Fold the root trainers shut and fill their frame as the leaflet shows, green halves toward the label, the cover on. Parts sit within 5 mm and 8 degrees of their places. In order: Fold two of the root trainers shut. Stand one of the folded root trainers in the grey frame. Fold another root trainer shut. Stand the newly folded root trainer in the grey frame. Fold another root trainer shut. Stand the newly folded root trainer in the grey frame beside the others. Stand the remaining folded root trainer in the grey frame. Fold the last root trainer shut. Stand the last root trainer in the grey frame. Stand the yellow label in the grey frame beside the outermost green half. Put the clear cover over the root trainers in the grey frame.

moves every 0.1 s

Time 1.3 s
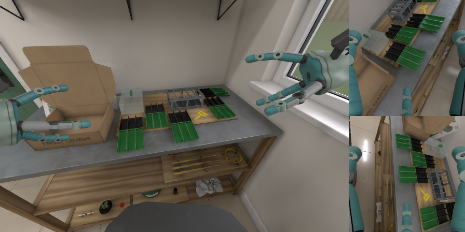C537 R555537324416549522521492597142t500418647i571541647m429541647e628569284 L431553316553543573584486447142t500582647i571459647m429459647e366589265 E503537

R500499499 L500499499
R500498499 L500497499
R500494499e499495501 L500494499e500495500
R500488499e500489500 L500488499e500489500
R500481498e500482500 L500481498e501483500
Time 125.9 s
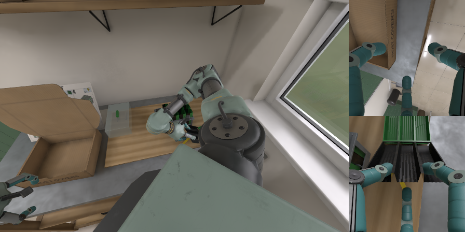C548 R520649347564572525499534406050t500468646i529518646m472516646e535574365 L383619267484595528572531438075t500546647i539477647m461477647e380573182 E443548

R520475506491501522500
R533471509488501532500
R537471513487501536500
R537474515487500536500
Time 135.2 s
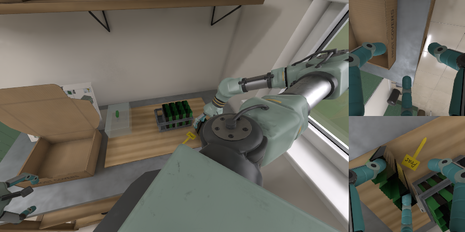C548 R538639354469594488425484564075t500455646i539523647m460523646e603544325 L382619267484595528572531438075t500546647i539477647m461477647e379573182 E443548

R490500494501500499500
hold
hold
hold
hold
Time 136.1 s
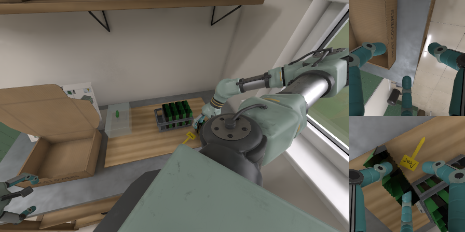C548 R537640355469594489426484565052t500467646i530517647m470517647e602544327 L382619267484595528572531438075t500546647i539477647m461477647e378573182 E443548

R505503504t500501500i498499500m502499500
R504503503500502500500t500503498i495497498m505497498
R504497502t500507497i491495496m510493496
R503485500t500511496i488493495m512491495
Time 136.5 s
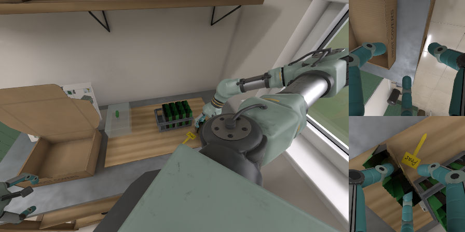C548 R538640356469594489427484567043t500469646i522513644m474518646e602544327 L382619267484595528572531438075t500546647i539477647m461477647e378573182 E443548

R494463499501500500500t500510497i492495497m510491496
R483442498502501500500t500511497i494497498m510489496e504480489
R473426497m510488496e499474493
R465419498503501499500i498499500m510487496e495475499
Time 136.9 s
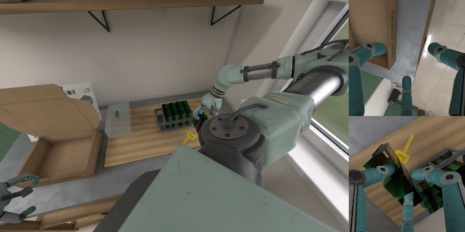C548 R533622356469595491428483567036t500470646i514509642m474519646e603538324 L382619267484595528572531438075t500546647i539477647m461477647e378573182 E443548

R455423502504502499500e486479513
R443433509506502499500
R431452518508503499500
R422471526509504499500m509486495e449516564
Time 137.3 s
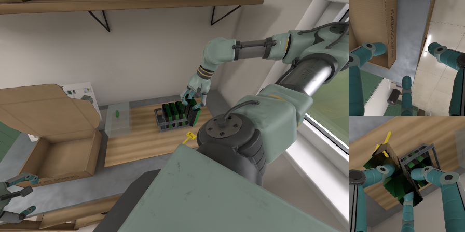C548 R514601361471596499429480568036t500470646i514508642m474518646e597532331 L382619267483595528572531438075t500546647i539477647m461477647e378573183 E443548

R418490531508504499500e440538571
R417503534506503500500
R421512534
R427516531m509485495
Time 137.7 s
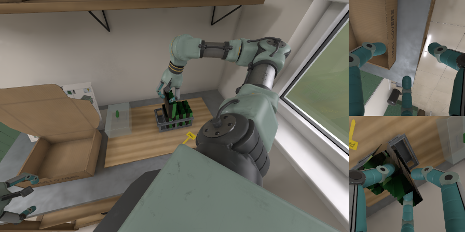C548 R487603372472596505431476568036t500470646i514508642m474518646e576547353 L382619267484595528572531438075t500546647i539477647m461477647e379573182 E443548

R446513522
R466507513
R485502505
hold
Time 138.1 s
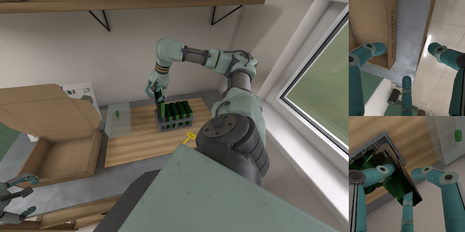C548 R476606376472596505431476568036t500470646i514508642m474517646e562560360 L382619267484595528572531438075t500546647i539477647m461477647e379573182 E443548

hold
hold
Rm508485495
hold
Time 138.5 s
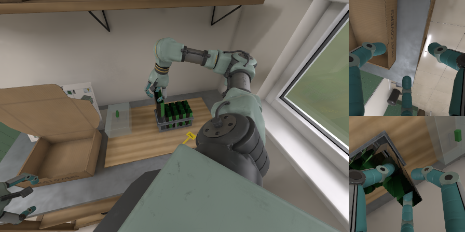C548 R475606377472596506431476568036t500469646i514508642m473517646e561560361 L382619267484595528572531438075t500546647i539477647m461477647e379573182 E443548

R499504498501501499500
R498514497501501498500
R498522496500501498500
R499526497500501498500
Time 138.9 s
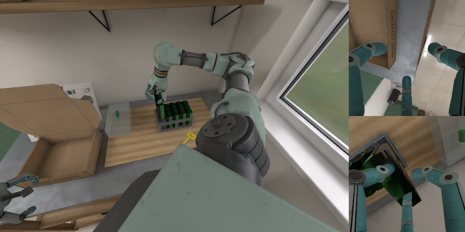C548 R475611376473596506432477569036t500469646i514508642m473516646e560562361 L382619267484595528572531438075t500546647i539477647m461477647e379573182 E443548

R500523498
R500517498
R501511498500500500500
R501508498498500500500
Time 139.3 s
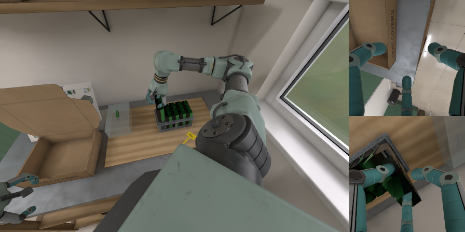C548 R475617376474596506432477569036t500469646i514508642m473516646e560564361 L382619267484595528572531438075t500546647i539477647m461477647e379573182 E443548

R500507500495500499500
R499507503493500498500
R498510506492500498500
R498515509492500498500
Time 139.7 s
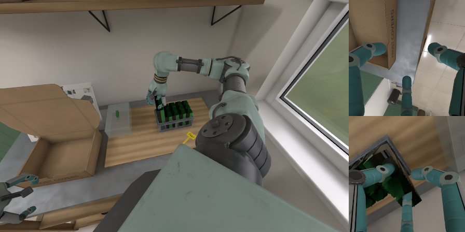C548 R474620378476597499431484571036t500469646i514508642m473516646e558566361 L382619267484595528572531438075t500546647i539477647m461477647e379573182 E443548

R498523508493500498500
R499531506495500498500
R500534502
R501530500
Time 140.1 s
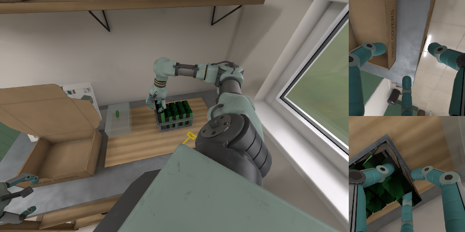C548 R474631380478597493431489571036t500469646i514508642m473517646e554570362 L382619267484595528572531438075t500546647i539477647m461477647e379573182 E443548

R501523499
R500516498
R501513498
R500513499
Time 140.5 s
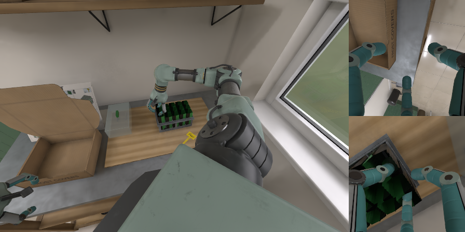C548 R474637380478597493431489571036t500469646i514508642m473517646e554573361 L382619267484595528572531438075t500546647i539477647m461477647e379573182 E443548

R501511499
hold
hold
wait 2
R500495499t500506498m505494498
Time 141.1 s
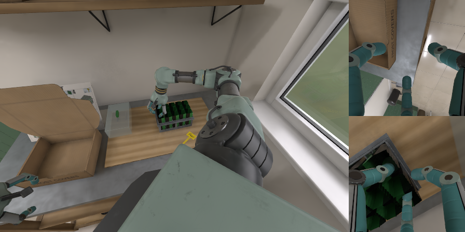C548 R474640380478597493431489571036t500469646i514508642m473517646e554574361 L382619267484595528572531438075t500546647i539477647m461477647e379573182 E443548

R500491499t500499500m501500500
R500483499500500501500t500498500i501501500m499500500
R500475498t500497500i503502500m497501500
R503463497501500499500t500497500i504502501m496501500
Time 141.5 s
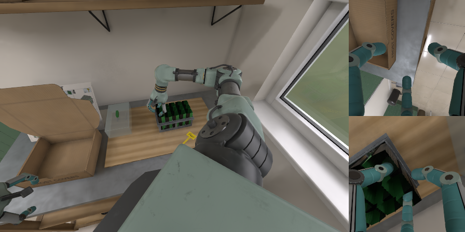C548 R474636380477597493431489571040t500467646i515509642m471518646e554573361 L382619267484595528572531438075t500546647i539477647m461477647e379573182 E443548

R507455495502499495500t500493500i513507502m492503500
R512461493503499492500t500489500i520511503m489505500
R514474491503498491500i519511503m493504500
R511488493502499493500m496502500
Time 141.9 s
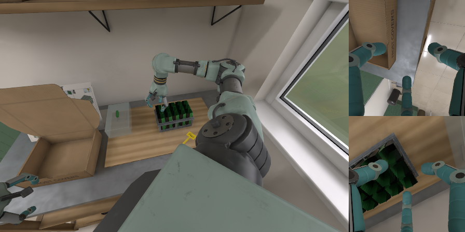C548 R477624378484599496429492570067t500456646i532519645m462522646e555568362 L382619267484595528572531438075t500546647i539477647m461477647e379573182 E443548

Ri507504501
hold
hold
hold
Rt500498501i502501501m498501501
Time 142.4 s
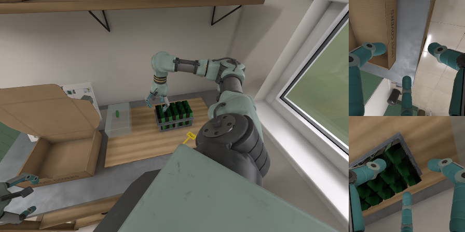C548 R479623378487599496429494570074t500455646i539522646m461522646e555567362 L382619267484595528572531438075t500546647i539477647m461477647e379573182 E443548

Rt500489503i510506503m490506503
Rt500477503i521512503m479512503
Rt500472501i527515500m473515500
Rt500477498i522513497m478513497
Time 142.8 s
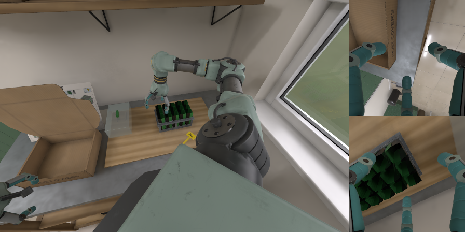C548 R479623378487599496429494570118t500433650i558534650m442534650e555567362 L382619267484595528572531438075t500546647i539477647m461477647e379573182 E443548

Rt500485497
Rt500492497
hold
Rt500499500
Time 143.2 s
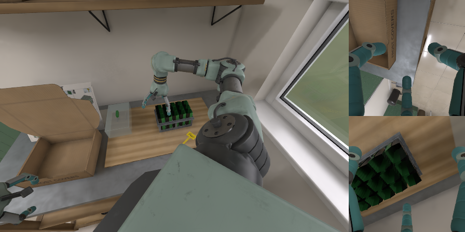C548 R479623378487599496429494570142t500418646i570541646m430541647e555567362 L382619267484595528572531438075t500546647i539477647m461477647e379573182 E443548

Rt500502500i498499500m501499500
R503499497t500514500i491494500m509495500
R506499495500500499500t500513500i489494500m510494500
R515499488500499498500t500510500i490494500m509494500
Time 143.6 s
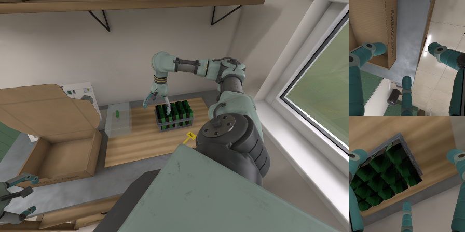C548 R479623377488599496429494570128t500429647i562536647m437536647e555567362 L382619267484595528572531438075t500546647i539477647m461477647e379573182 E443548

R527500480501499497500t500506500i490494500m509494500
R540501471501499496500t500505500i490494500m510494500
R550502465502499496500t500505500i490494500m510495500
R556501461501499495500t500506500i490494500m510495500
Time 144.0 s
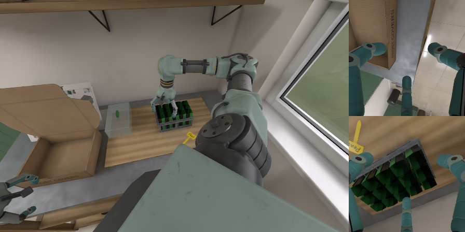C548 R490624370491600498428496569105t500436647i551529647m448530647e565560359 L382619267484595528572531438075t500546647i539477647m461477647e379573182 E443548

R557501460501499495500t500507500i490494500m510495500
R557503460501499495500t500508500i490494499m510494500
R556508460501498495500t500509500i490494495m510494497
R549523466501498495500t500509500i490494491m510494493
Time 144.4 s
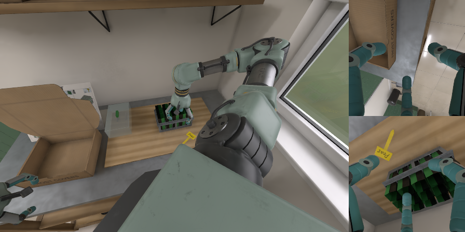C548 R509625358497600500427498568080t500446647i538522645m460523646e577544352 L382619267484595528572531438075t500546647i539477647m461477647e379573182 E443548

R538540475t500509500i488493488m510494489
R523557487t500510497i490494491m510494489
R511565496500500499500t500512492i491495495m509494493
R504565500t500512489i492495498m509495496
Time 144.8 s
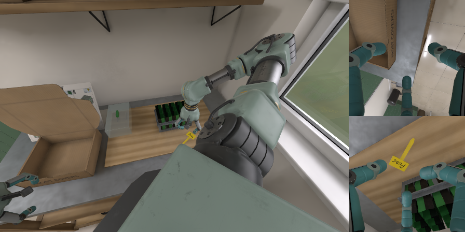C548 R519641352500600500426500567051t500459644i525514634m473515634e578544352 L382619267484595528572531438075t500546647i539477647m461477647e379573182 E443548

R502558501t500512489i495497499m508495498
R502543500t500510493i495497499m505497499
R502527499t500507497i496498500m505497500
R501513498t500505499
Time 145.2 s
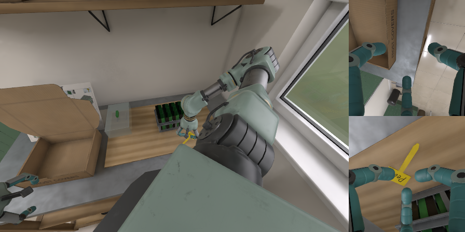C548 R519658352500600500426500567031t500472633i519510632m481511633e574554354 L382619267484595528572531438075t500546647i539477647m461477647e379573182 E443548

Rt500505500i498499500
Rt500505500
Rt500502499m501499499
Rt500503499i496498498m504498498
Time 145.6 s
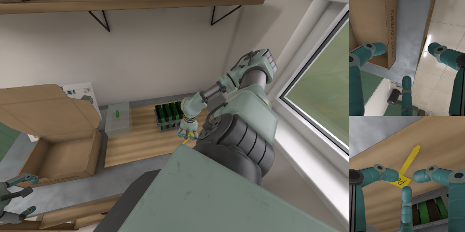C548 R519660352500600500426500567025t500478633i517510633m483509633e573555355 L382619267484595528572531438075t500546647i539477647m461477647e379573182 E443548

Rt500501500i499500500m501500500
R501500499t500503499i497498498m503498498
R500503499t500502501i502501501m498501501
R500509499
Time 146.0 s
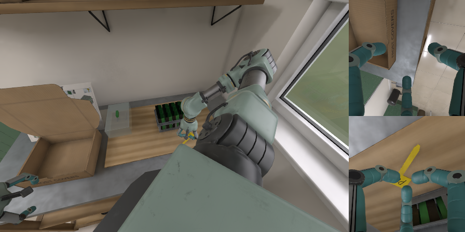C548 R519660353500600500426500567019t500480632i515508631m486508631e573556355 L382619267484595528572531438075t500546647i539477647m461477647e379573182 E443548

R499517499i502501501
R499523499
R499523498
R500518498
